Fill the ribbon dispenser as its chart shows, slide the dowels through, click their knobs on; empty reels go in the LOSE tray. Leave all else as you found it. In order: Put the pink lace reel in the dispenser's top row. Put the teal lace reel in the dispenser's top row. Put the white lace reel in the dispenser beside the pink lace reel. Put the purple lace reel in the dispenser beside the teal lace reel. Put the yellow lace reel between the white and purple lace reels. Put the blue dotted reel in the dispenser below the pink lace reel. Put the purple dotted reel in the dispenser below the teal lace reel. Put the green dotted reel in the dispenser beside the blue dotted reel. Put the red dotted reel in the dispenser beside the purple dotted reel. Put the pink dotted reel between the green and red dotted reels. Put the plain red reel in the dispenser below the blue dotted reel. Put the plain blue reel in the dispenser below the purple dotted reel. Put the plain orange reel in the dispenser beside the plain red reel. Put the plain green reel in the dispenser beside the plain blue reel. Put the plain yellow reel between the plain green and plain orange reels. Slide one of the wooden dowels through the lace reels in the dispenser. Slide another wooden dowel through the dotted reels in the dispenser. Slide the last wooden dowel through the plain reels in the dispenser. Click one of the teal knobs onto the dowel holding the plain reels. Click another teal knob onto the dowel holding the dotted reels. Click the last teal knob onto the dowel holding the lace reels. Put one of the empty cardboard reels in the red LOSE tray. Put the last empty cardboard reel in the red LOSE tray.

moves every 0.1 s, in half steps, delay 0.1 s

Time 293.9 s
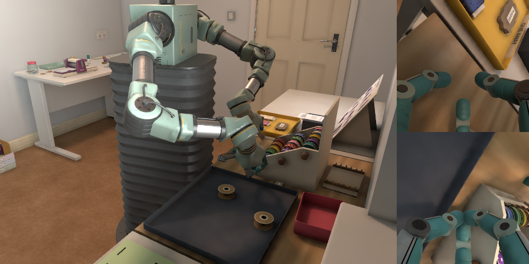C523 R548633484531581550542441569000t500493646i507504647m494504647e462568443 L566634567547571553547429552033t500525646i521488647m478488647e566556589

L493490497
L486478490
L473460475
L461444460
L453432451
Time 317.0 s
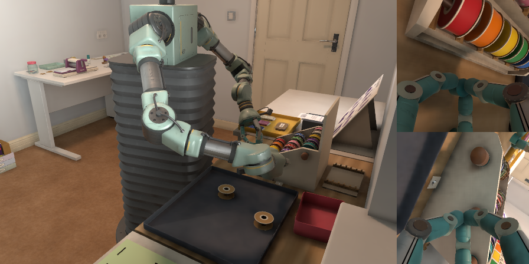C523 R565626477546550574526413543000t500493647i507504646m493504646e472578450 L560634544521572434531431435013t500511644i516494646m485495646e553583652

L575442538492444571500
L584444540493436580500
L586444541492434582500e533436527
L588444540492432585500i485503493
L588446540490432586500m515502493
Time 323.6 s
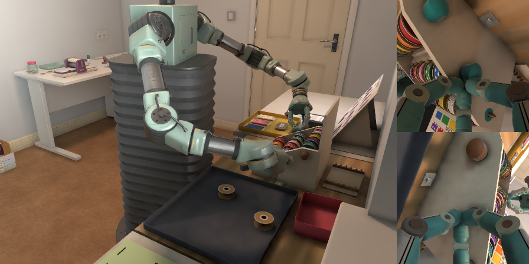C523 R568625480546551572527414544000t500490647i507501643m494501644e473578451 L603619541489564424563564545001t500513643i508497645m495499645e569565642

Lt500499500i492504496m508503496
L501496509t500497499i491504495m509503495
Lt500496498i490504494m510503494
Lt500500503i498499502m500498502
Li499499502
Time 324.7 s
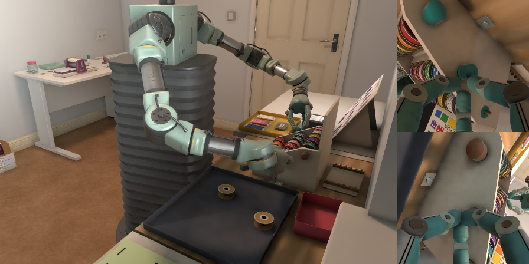C523 R568625480546551572527414544000t500490647i507501644m493501644e473578451 L604618543489564424562564545016t500517647i513493646m486493647e569565644

Li503498500m497498500
hold
L499500503
L500504504
L500508504
L499512506498502501500
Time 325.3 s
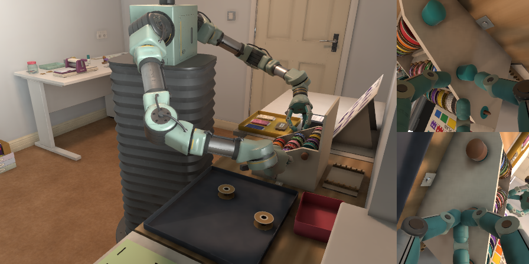C523 R568625480546552572527414544000t500490647i507501644m493501644e473578451 L604619543489564424563564545033t500524647i521488646m478488647e569566644

L500514504
L501516502
Ri498503500 L503518498
L503518493
Ri498503501 L503518493
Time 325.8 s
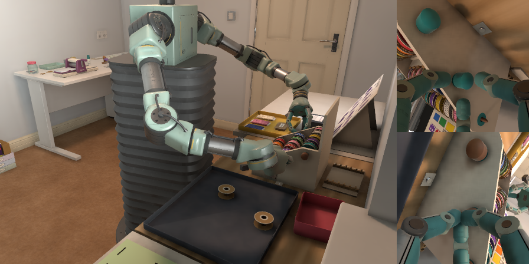C523 R568625480546552572527414544000t500490647i507501644m493501644e473578451 L604622544488564424563564544033t500524647i521488646m478488647e568568642

L501514494
L501510497
hold
hold
hold
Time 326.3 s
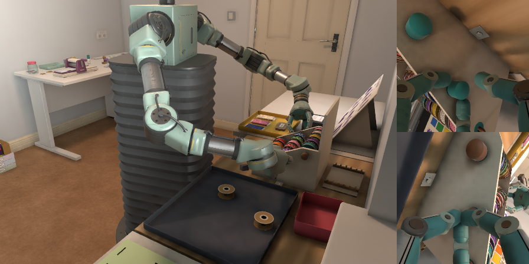C523 R568625480546551572527414544000t500490647i506501644m493501644e473578451 L605625542488564424563564544033t500524647i521488646m478488647e567570639

hold
Lt500491500i493504500m505502500
Lt500490500i491505500
Ri498502500 Lt500495500i496502500m505502500
Lt500496500i498501500
Lt500498499i496502498m505503498
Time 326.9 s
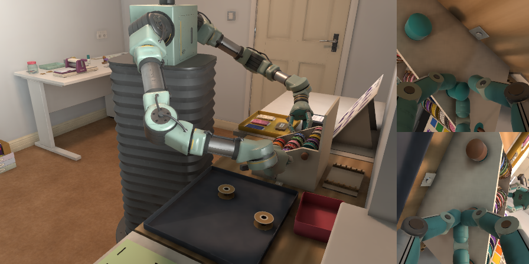C523 R568625480546551572527414544000t500490647i506501644m493501644e473578451 L605625542488564424563564544021t500516647i516491647m482490647e567570639

Lt500494497i491505495m510505495
Lt500491495i486507492m514508492
hold
hold
hold
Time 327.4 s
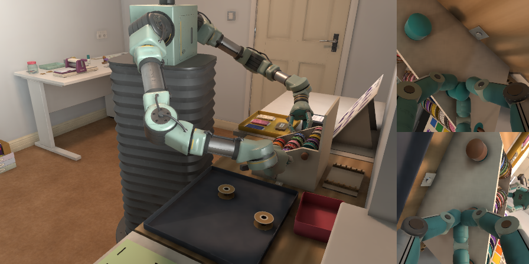C523 R568625480546551572527414544000t500490647i507501644m493501644e473578451 L605625542488564424563564544016t500513645i515493646m484492646e567570639

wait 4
R505496511 L498496501t500485492i477511486m524512486
R504496514 L496496498t500474483i465518472m535518472
R506496517 L493496493t500471478i461520465m539521465
R507496519i497502501 L491498489
R509496523502498499500m501504501 L490498487m539520465
R511496526 L485496483t500473480
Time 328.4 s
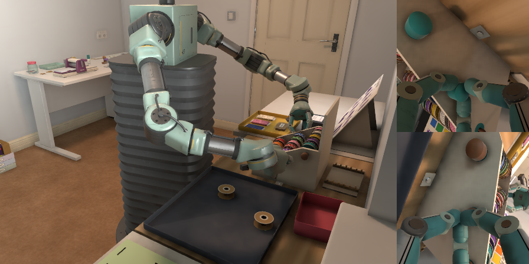C523 R568625480546552572527414544000t500490647i506500643m493500643e473578451 L605625541489564424562564545013t500511644i514494645m484493645e567570639

R512496528503498498500t500504498i498504501 L483496480500502500500
R513496529t500504498 L480496475
R514496531 L480496472i462517467m539518467
R513498532 L480496472t500470479i462518466m538519467
R513498532i498507502
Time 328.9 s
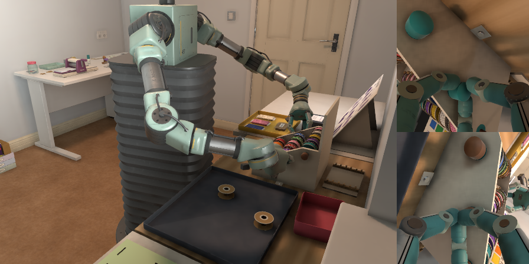C523 R568624481546552572527414544001t500488647i506497642m494498642e474578451 L604625541489565425563563546014t500513645i514496644m484495644e567569639

L480496475
Rt500505498
Rm500507503
hold
Ri499508503
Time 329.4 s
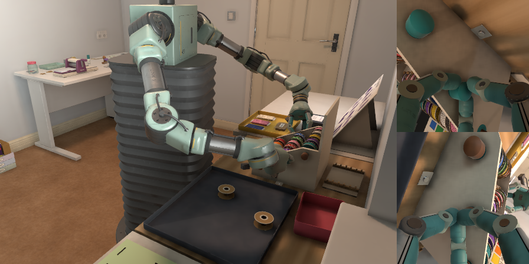C523 R568624481546552572527414544002t500487647i506496642m494497642e474578451 L604625540490565425563563546014t500514645i514498644m484496644e568569639

hold
Li463516468m538517468
R510498527t500504498i499509503 L482498478t500474484i468513476m533514476
R506500522 L485498483t500478487i471511481m529512481
R501500513 L488498488t500480489i475509484m526510484
R495500503 L495498496t500482491i477507487m523509487
R489500493t500504498 L499498503t500483491i479506488m522508488e502498492
R483498484i499507502m499506502 L504498510t500484492i480506489m521507489
R483498480 L507498515t500486493i481507490m520507489
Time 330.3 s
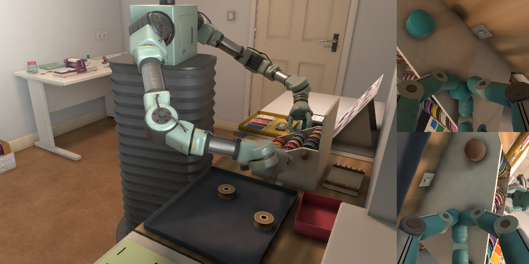C523 R568625480546551573526414543000t500488647i506500643m493500643e473578451 L604625541489564424563564545015t500514645i515497644m484495645e567569638

R483498480t500503499i498502500m501501500 L508498516t500487494
R486498485t500509496i491496494m510496494 L508498516t500489494m519509489
Rt500515492i484492488m517492488 Lt500490495
R496498498500500500500t500513493i485493489m515492489 Lm518510489
Rt500505497i493497496m507497496 Li480510488
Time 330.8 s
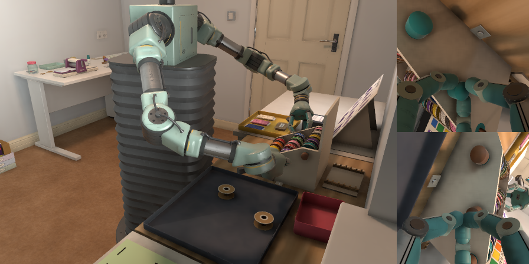C523 R565625477546550573526413543000t500493645i505504644m493504644e471578450 L605625541488564424563564544015t500512645i515494646m484492646e568569639

Rt500499501i501501501m499501501 Lm519511489
Lt500492496m519511488
hold
Rt500502499i498499499m502499499
Rt500508495i491495494m509495494
Rt500513492i484491489m516491489
Rt500509495i488493492m512493492 Lt500493496
Rt500502499i497498498m503498498
Rt500499501i501500501m499501501
Lm520512488
Lt500493497
Rt500503498i497498498m504498498 Li480511487
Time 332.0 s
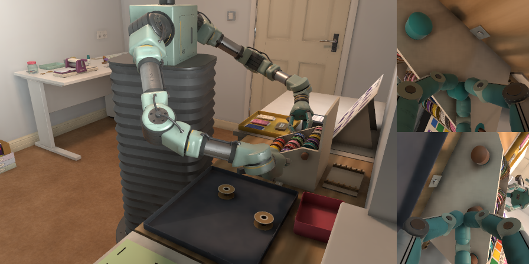C523 R565625477546550574526413543000t500493645i506505644m492504644e472578450 L605625541488564424563564544014t500511645i515494646m484492646e568569639

Rt500509495i490494493m511494493
Rt500513492i485491488m516491489 Lm520512487
Rt500507496i492495494m509495494 Le493510497
Rt500499500i501500500m500500501 Le490520495
Ri501500501m499501501 Lt500494497
hold
Rt500501500
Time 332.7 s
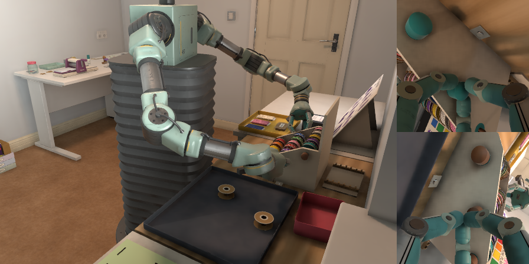C523 R565625477546550574526413543001t500492645i507506644m492504645e472578450 L605625541488564424563564544014t500511645i515494646m484492646e566571638

Rt500505498i493496496m507496496
Rt500511494i487492491m513492491
Rm513493491
Rt500503498i496497497m504498497
Rt500499501i501500501m500501501
hold
L499498503500500500500
Rt500501499
Ri499499499 Li479511486
R499496503t500502499 Lt500494497
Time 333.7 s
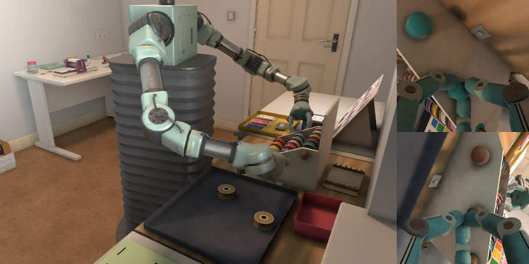C523 R565625477546550574526413543001t500492646i507505645m492505645e472578450 L604625541487564424563564544015t500512645i515494645m484492646e566572638

hold
L498498501i480510487
Ri498499500m502499499
L499498503
Rt500502500i498498499
L498498501
hold
Rm503499499
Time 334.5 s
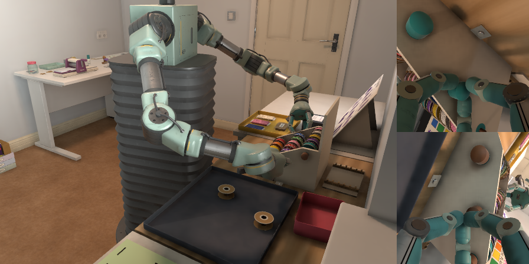C523 R565625477546550574526413543000t500493646i506505645m492505645e472578450 L604625541488564424563564544015t500513645i515495645m484493645e566572638

Rt500502499i498498499
Lt500495498i484507491m516508491
Rt500501500i501499501m500501501 Lt500498499i494503497m506503497
Rt500502501i500499501 Lt500501500i501500500m499500500
Rm501500501 Lt500502500i502499500m498499500
Ri498498500m502499500 L498498501t500503500i502499500m497499500
Ri498497500m503498500 Lt500504500i503498500m497498500
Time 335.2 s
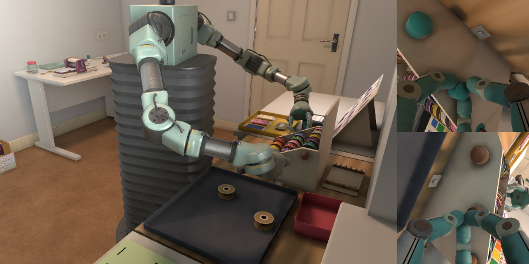C523 R565625477546550574526413543001t500493647i507505646m492506646e472578450 L604625541488564424563564544018t500514645i517494646m482492646e566572638

Rm504497499 Lt500508500i505495500m495496500
Rt500504498i498498498m503498498 Lt500508501i504495501m498497501
Rt500506497i496497496m504497496 Li502496501m499497501
Rm504497497 Lm499497501
L497496502m499496501
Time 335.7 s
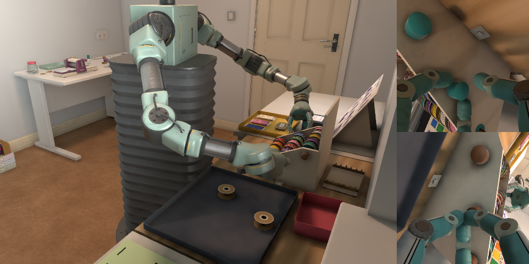C523 R565625477546550574526413543000t500494647i507505646m493505646e472578450 L605625541488564424563564544031t500524646i521489646m479490646e566572638

L500496507i501497501m499496501
Rt500504498 L503494512m499496501
L505488520i501497501m499496501
L506482529500498500500t500501500i500499500
L504474540503494505500i500501500m500501500
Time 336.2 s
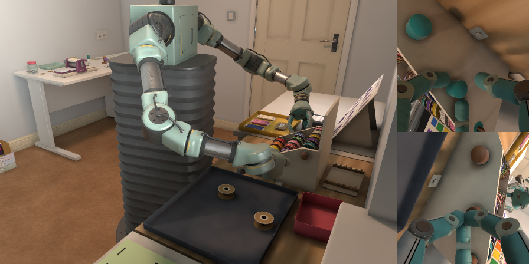C523 R565625477546550574526413543000t500494647i507505646m493505646e471578450 L605625542487564424563564544034t500524646i522487647m478486647e566572639

L496470547504486514500
L480470548509472530500
L463476546515456547500
L445484541519440566500
L435490536523430575500
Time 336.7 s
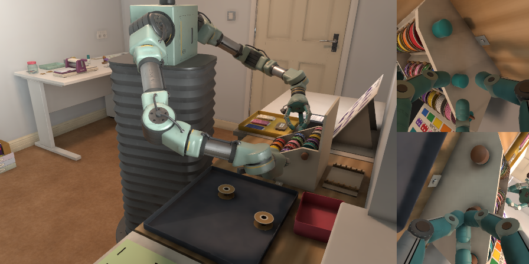C523 R565625477546550574526413543000t500494647i507505646m493505646e472578450 L603620551489566426542571557034t500525646i522488647m478487647e566567649

L428498528525424583500e507454542
L425502523525422586500e510454531
L424508514526420587500
L423512508526420587500
Ri497497498 L422516503526420587500
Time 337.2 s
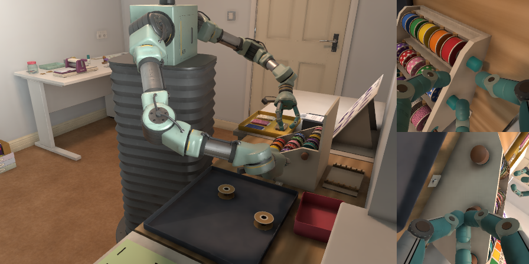C523 R565625477546550574526413543000t500494647i507505646m493505646e472578450 L590620556488571431476565572034t500525646i522488647m478487647e567559658

L423520501526420587500
L423520501527420585500
L425520500525418583500
L425518500526418580500
L426520499525418579500
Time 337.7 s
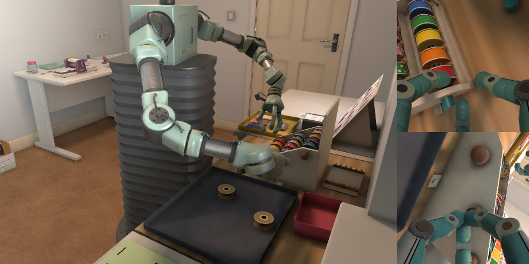C523 R565625477546550574526413543000t500494647i507505646m493505646e472578450 L574625556481574436411514543034t500525646i522488647m478487647e569554658

L426518499524420577500
L426520499524420577500
L425518500524420577500
L425520500524418577500
L425518500524418577500
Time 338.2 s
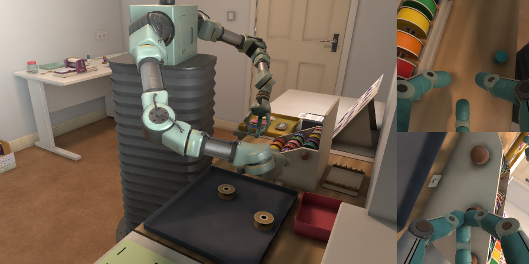C523 R565625477546550574526413543000t500494647i507505646m493505646e472578450 L559629555477574436408462488034t500525646i522488647m478487647e570554656

L426520499524420577500
L431518498522424573500
L436516499520430567500
Rm504498498 L449512501517444553500
L463508502513458539500
